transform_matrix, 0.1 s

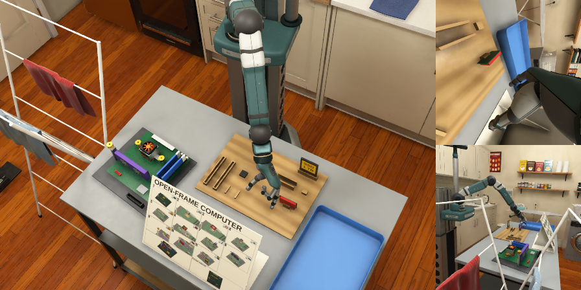R 679 287 109, 53 -31 -79, 33 93 -15, 62, tips 16 -6 124, 15 100 125, 7 43 75. Base. Camera 1396 552 1547, -50 -28 -82, -37 93 -9
matrix: -0.784 0.326 0.527 0.679 0.177 0.933 -0.315 0.287 -0.595 -0.154 -0.789 0.109; gripper: 0.062; thumb: 0.016 -0.006 0.124; index: 0.015 0.100 0.125; middle: 0.007 0.043 0.075
base: 0.000 0.000 0.000

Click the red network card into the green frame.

matrix: -0.820 0.253 0.513 0.655 0.109 0.950 -0.293 0.333 -0.561 -0.184 -0.807 0.097; gripper: 0.063
